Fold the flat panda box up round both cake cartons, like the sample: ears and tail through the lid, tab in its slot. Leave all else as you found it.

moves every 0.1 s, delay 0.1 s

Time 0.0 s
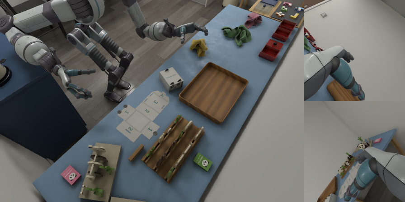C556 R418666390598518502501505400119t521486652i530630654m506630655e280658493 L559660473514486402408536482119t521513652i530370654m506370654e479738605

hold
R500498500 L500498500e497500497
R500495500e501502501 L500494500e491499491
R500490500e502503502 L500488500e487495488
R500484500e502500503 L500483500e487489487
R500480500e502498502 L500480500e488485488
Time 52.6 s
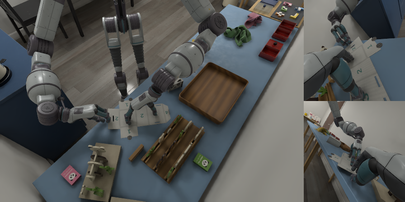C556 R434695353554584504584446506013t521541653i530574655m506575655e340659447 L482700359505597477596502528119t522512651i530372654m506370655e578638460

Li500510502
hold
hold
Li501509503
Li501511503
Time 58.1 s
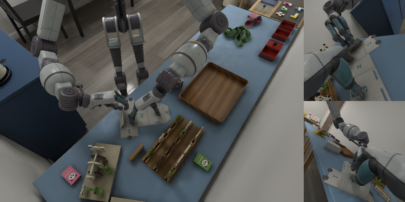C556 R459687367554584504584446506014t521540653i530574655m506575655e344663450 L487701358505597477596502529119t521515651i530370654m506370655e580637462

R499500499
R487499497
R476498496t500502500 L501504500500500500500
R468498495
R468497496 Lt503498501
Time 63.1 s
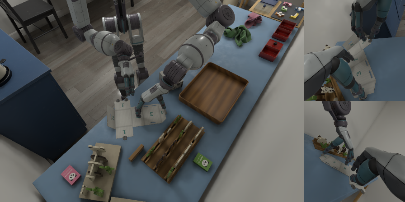C556 R466689392506580440509440421013t521541653i530574655m506575655e377685523 L495695366505597477596502529119t522513652i530371654m506370654e589633470

Li500499500
hold
hold
L499501500
R499501500e494499495 L494502500
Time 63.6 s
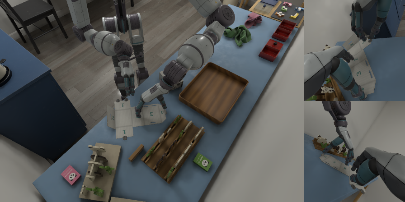C556 R466689392506580440509440421013t521541653i530574655m506575655e377685523 L495695366505597477596502529119t522514652i530370654m506370654e589633470

R497501500e489499491 L489503500
R495500500e490499494 L489506500
R494501500 L492509501500499500500
R494500500 L496508500
R494500501 L499508500
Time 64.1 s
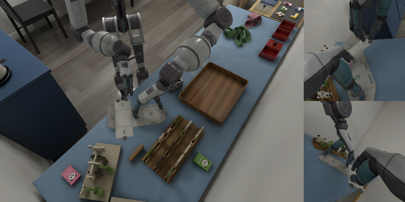C556 R463689392506580440509440421013t521541653i530574655m506575655e372684521 L490699366505597477595502530119t522514652i530370654m506370654e586635469

R494501500 L500508500
R495501500501499499500 L500507500
R496500500 L500506500
R496500500500500500500 L501506500
L502505500
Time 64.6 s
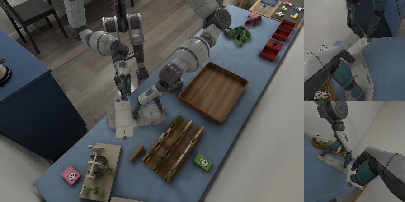C556 R461689392507580440509440420013t521541653i530574655m506575655e369683521 L490701366505597476595502530119t521515651i529370654m506370654e585636469

L505505500
L508505499i501500500
L510505499500501500500t502499500
L509505499
L507505499
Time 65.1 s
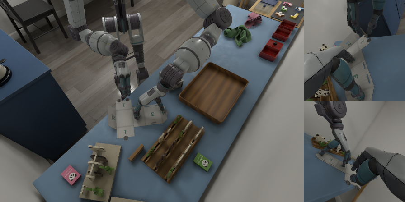C556 R461689392507580440509440420013t521541653i530574655m506575655e369683521 L493701366506597476596502529119t521513651i530369653m506370654e586635470

L505506499
Li501502501
hold
hold
Lt502499500
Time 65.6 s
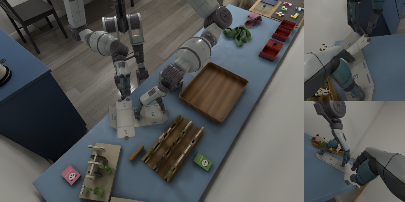C556 R461689392507580440509440420013t521541653i530574655m506575655e369683521 L493700366506597476596501529119t521513652i530369653m506370654e586635470

Lt502498500
Lt502496500i500504501
L503506500t502495501
Lt502495502
Li500505502
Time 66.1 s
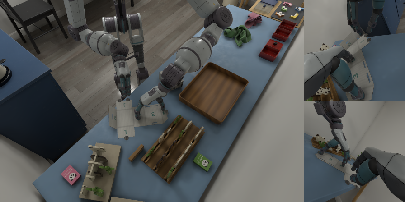C556 R461689392507580440509440421013t521541653i530574655m506575655e369683521 L494700366506597477596501529119t522512651i530369653m506370654e587635470

hold
hold
hold
Lt502497500
hold
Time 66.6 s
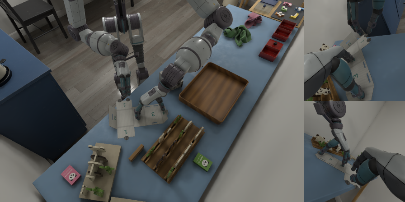C556 R461689392507580440509440421013t521541653i530574655m506575655e369683521 L494700366506597476596501529119t522512652i530370653m506370654e587635470

hold
Lt502496501
Lt502496501
hold
hold
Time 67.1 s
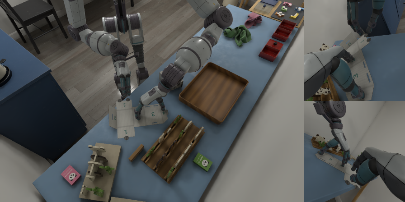C556 R461689392507580440509440421013t521541653i530574655m506575655e369683521 L494700366506597476596501529119t522512651i530370653m506370654e587635470

hold
Li500504501
hold
hold
hold
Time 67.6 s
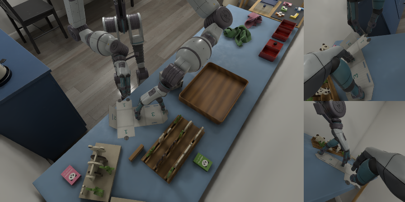C556 R461689392507580440509440421013t521541653i530574655m506575655e369683521 L494700366506597476596501529119t522512651i530370653m506370654e587635470

hold
Li501505502
hold
hold
hold
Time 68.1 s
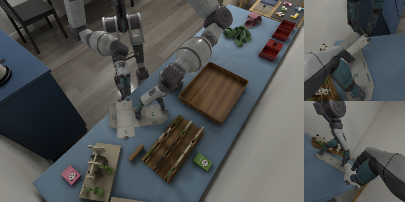C556 R461689392507580440509440421013t521541653i530574655m506575655e369683521 L494700366506597476596501529119t522512651i530371654m506370654e587635470

hold
hold
hold
Li500503501
hold
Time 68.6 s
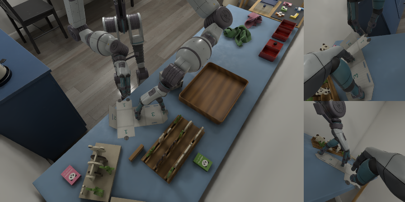C556 R461689392507580440509440421013t521541653i530574655m506575655e369683521 L494700366506597476596501529119t522512652i530371654m506370654e587635470

hold
hold
Lt501497501
Lt501497500
hold
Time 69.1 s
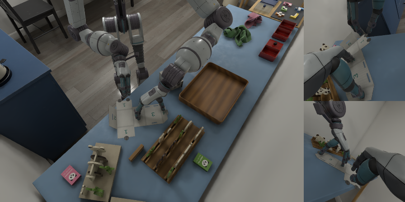C556 R461689392507580440509440421013t521541653i530574655m506575655e369683521 L494700366506597476596501529119t522512651i530371654m506370654e587635470

hold
Lt502496501i501503501
hold
Li501502501
hold
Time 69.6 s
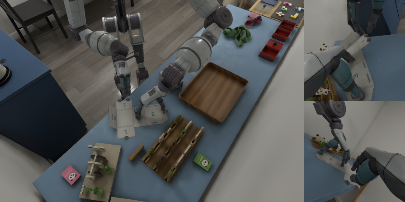C556 R461689392507580440509440421013t521541653i530574655m506575655e369683521 L494700366506597476596501529119t522513651i530371654m506370654e587635470

hold
hold
hold
hold
hold
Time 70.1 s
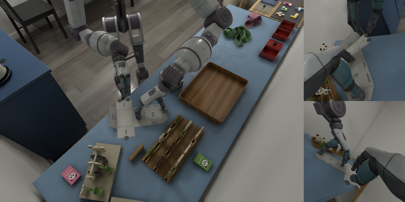C556 R461689392507580440509440421013t521541653i530574655m506575655e369683521 L494700366506597476596501529119t522512651i530370654m506370654e587635470

Li500502500
hold
Lt501496501
Li500503501
hold
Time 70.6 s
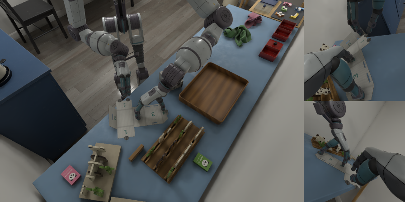C556 R461689392507580440509440421013t521541653i530574655m506575655e369683521 L494700366506597476596501529119t522512651i530370653m506370654e587635470

Li500505502
Li500505501
Li500506501
R500501499 Li500507502
Li500511504
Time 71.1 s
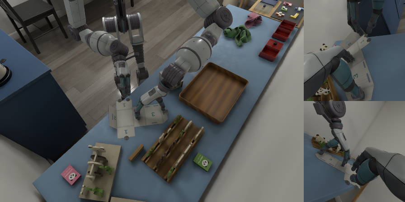C556 R461689392507580440509440421013t521541653i530574655m506575655e369683521 L494700366506597476596501529119t522512651i530371653m506370654e587635470

Li500513504
Li500511502
hold
Li501508502
Li501511503
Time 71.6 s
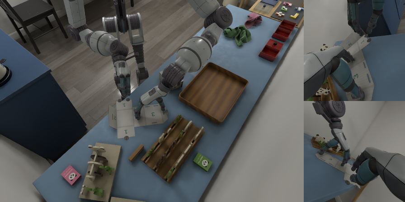C556 R461689392507580440509440421013t521541653i530574655m506575655e369683521 L494700366505597476596502529119t522512651i529375654m506370654e587635470

Li501512503
Li501510502
R500503499 Li501510502
R499510498 Li501510502
R498515497 Li501511502
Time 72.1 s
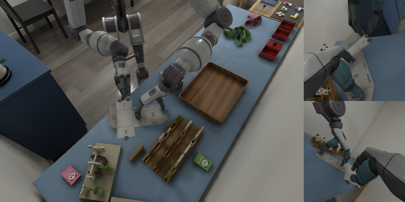C556 R461691392507580440509440420013t521541653i530574655m506575655e369683522 L493700366504597476596503529119t522513651i529376655m506370654e587635470

R498515497500501500500
R499514498e499500501 Li501512503
R500512499 Li501511502
R500509498 Li501511502
R501505496 Li501510502
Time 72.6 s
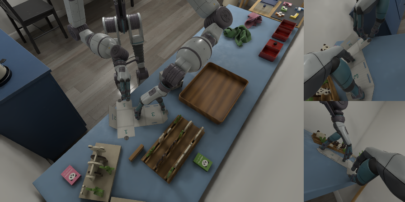C556 R460698391506580440508440421011t522543653i530574655m506575655e369683522 L493700366504597476596503529117t522512651i529378655m506370654e587635470

R501503493 Li501511502
R501502491
R501502491t500497501 Lt502496501i502510502
R501500492 Li502510502
R501497494t500498501
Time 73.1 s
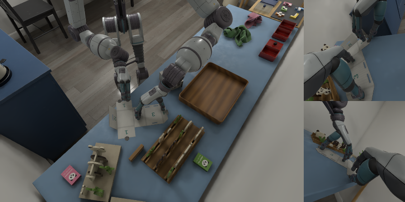C556 R460697389506580441508440420014t521540653i530574655m506575655e369683520 L494700366504597476596503529116t522511651i529380656m506370654e587635470

R501494494
R501490494t501501500
R501487493t501504499 Li502508502
R501486492t501506498 Li503508502
R501486490t502508498 Lt501497500i503507501
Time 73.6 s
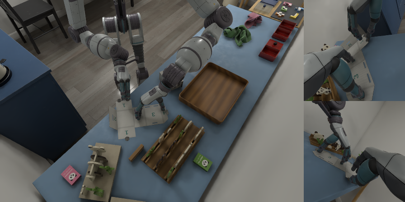C556 R460692387506580441508440420019t520535655i530574655m506575655e370684517 L494700366504597476595503530115t522511652i529380656m506370654e587635470

R502485488t502509498e500502485 Li503506501
R502487487t502510498 Li503505501
R501490491t503510498 Li503506501
R500496503t503509498 Lt502498501i503505501
R499504513
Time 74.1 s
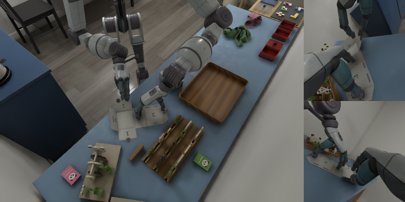C556 R461685384506580441508440420009t522545652i530574655m506575655e370685513 L494700365504597476595503530115t522511651i529381656m506370654e587635470

R499514517t500499500 Lt502497501i504503501
R498521516t499496501
R498523513t499495501e494496517
R499519510
R500510505 Li504503501
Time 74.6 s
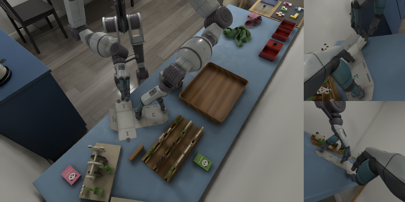C556 R460695392506580440508440421012t522542653i530574655m506575655e368683523 L494700365504597476595503530114t523509652i529381656m506370654e587635470

Lt502499500i504502500
R500500499 Li504501500
Lt502498500
Lt503498500
hold
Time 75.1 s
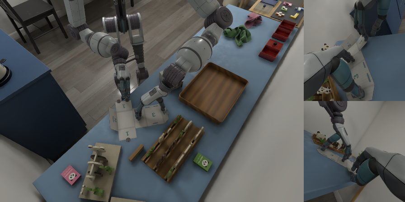C556 R460695392506580440508440420013t521541653i530574655m506575655e368683523 L494700365505597476595503530114t523509652i530380656m506370654e587635470

Li503502501
hold
hold
hold
hold
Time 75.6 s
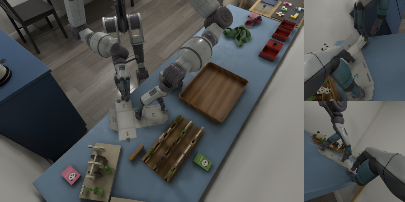C556 R460695392506580440508440420013t521541653i530574655m506575655e368683523 L494700365505597476595503530114t523509652i530380656m506370654e587635470

Li503501500
hold
Li502500500
Li502502501
hold
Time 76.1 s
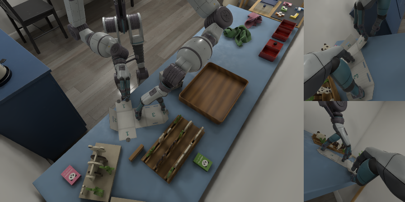C556 R460695392506580440508440420013t521541653i530574655m506575655e368683523 L494700365505597476595503530114t523509652i530380656m506370654e587635470

Li503500500
Li503499499
Li503498499
Li503500500
Li502502501
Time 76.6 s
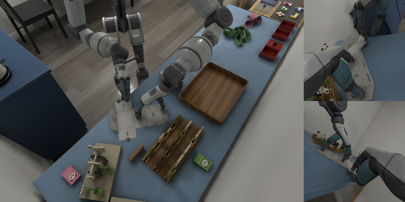C556 R460695392506580440508440420013t521541653i530574655m506575655e368683523 L494700365505597476595503530114t523509652i530379655m506370654e587635470

Li502503501
hold
Li502502501
hold
Li503500500
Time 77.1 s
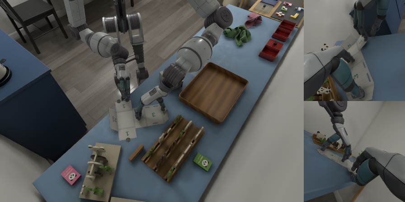C556 R460695392506580440508440420013t521541653i530574655m506575655e368683523 L494700365505597476596503529114t523509652i529380656m506370654e587635470

Li503499499
Li503498499
hold
hold
Li503500500
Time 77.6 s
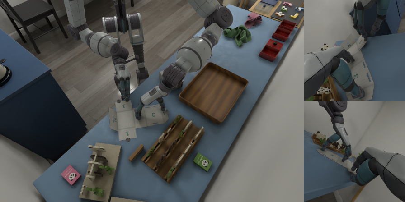C556 R460695392506580440508440420013t521541653i530574655m506575655e368683523 L494700365505597476596503529114t523509652i530379655m506370654e587635470

Li503501501
hold
Li503502501
Li502502500
hold
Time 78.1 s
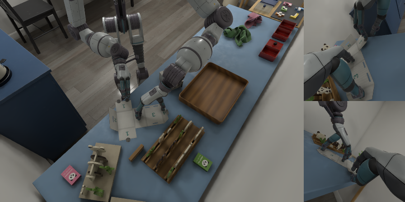C556 R460695392506580440508440420013t521541653i530574655m506575655e368683523 L494700365505597476596503529114t523509652i530379656m506370654e587635470

Li502503501
Li502502501
hold
hold
hold
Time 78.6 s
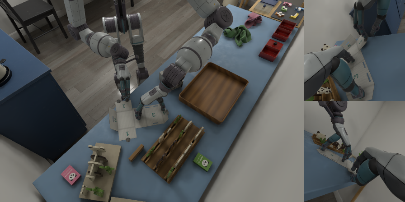C556 R460695392506580440508440420013t521541653i530574655m506575655e368683523 L494700366505597476596503529114t523509652i529379656m506370654e587635470

hold
Li503501500
hold
hold
hold
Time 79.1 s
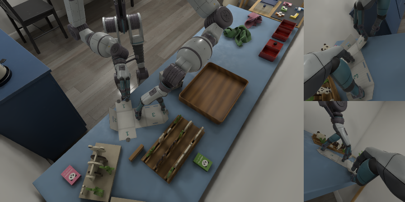C556 R460695392506580440508440420013t521541653i530574655m506575655e368683523 L494700365505597476596503529114t523509652i530379655m506370654e587635470

hold
hold
Li502502501
hold
Li502503501
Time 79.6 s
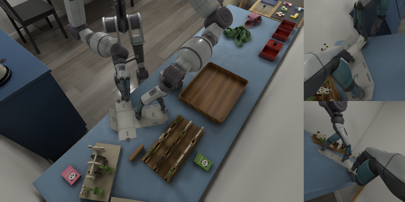C556 R460695392506580440508440420013t521541653i530574655m506575655e368683523 L494700366505597476596503529114t523509652i530379656m506370654e587635470

hold
Li503502500
Li503501500
Li502502501
Li502504501
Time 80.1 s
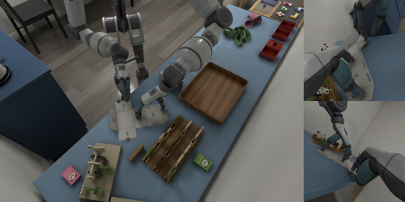C556 R460695392506580440508440420013t521541653i530574655m506575655e368683523 L494700365505597476596503529114t523509652i530379656m506370654e587635470

Li502502501
Li503501500
Li503500500
Li503499499
hold
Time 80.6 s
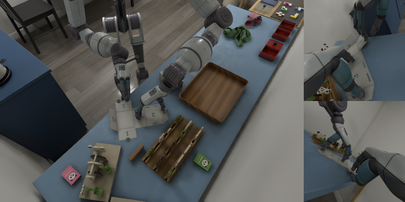C556 R460695392506580440508440420013t521541653i530574655m506575655e368683523 L494700365505597476596503529114t523509652i530379656m506370654e587635470

hold
hold
Li502501501
Li502502501
Li502503501
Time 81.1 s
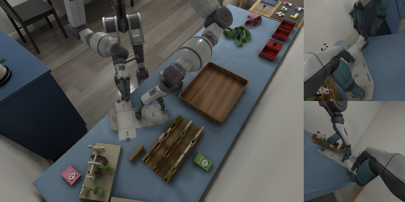C556 R460695392506580440508440420013t521541653i530574655m506575655e368683523 L494700366505597476596503529114t523509652i530379656m506370654e587635470

Li502503501
hold
Li502503501
Li502504501
Li502503501
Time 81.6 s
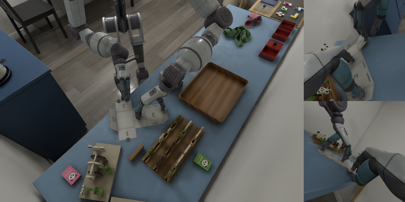C556 R460695392506580440508440420013t521541653i530574655m506575655e368683523 L494700366505597476596503529114t523509652i530379656m506370654e587635470

Li502502500
hold
hold
hold
hold
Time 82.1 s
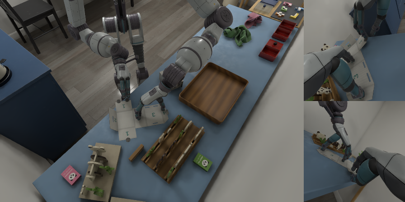C556 R460695392506580440508440420013t521541653i530574655m506575655e368683523 L494700366505597476596503529114t523509652i530379655m506370654e587635470

Li502503501
hold
Li502504501
hold
Li502504501
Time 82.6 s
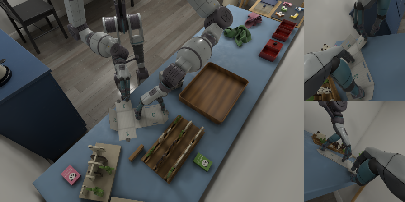C556 R460695392506580440508440420013t521541653i530574655m506575655e368683523 L494700366505597476596503529114t523510651i530379656m506370654e587635470

hold
Li502505501
hold
hold
hold
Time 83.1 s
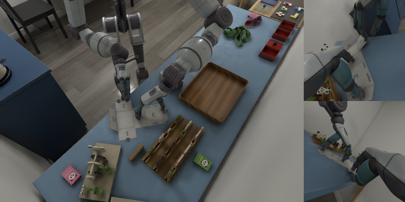C556 R460695392506580440508440420013t521541653i530574655m506575655e368683523 L494700365505597476596503529114t523510651i530380656m506370654e587635470

hold
Li502506501
hold
hold
hold
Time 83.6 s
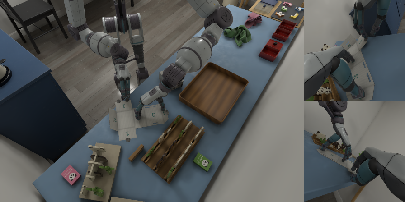C556 R460695392506580440508440420013t521541653i530574655m506575655e368683523 L494700365505597476596503529115t523510651i530380655m506370654e587635470

Li502507502
hold
Li502508502
hold
Li502507501
